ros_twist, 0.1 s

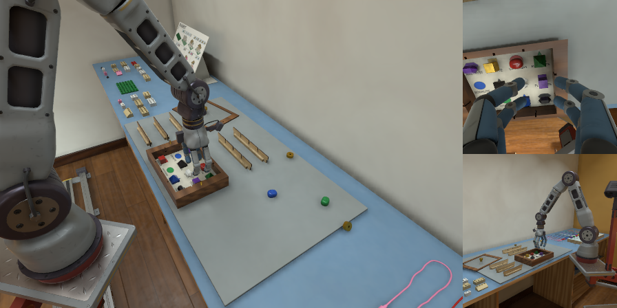R 629 -233 864, -1 1 -100, -79 -61 0, 47, tips 18 -31 147, 18 31 147, -18 31 146, -18 -32 147. Base. Camera 53 -458 1402, 76 15 -63, 19 -98 0

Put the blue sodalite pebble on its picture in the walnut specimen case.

twist: {linear: {x: -0.006, y: -0.231, z: 0.006}, angular: {x: 0.17, y: 0.06, z: -0.34}}
gripper: {position: 0.047}
thumb: {thumb_x: 0.000, thumb_y: 0.000, thumb_z: 0.000}
index: {index_x: 0.000, index_y: 0.000, index_z: 0.000}
middle: {middle_x: 0.000, middle_y: 0.000, middle_z: 0.000}
ring: {ring_x: 0.000, ring_y: 0.000, ring_z: 0.000}
cmd_vel: {linear: {x: 0.000, y: 0.000}, angular: {z: 0.00}}
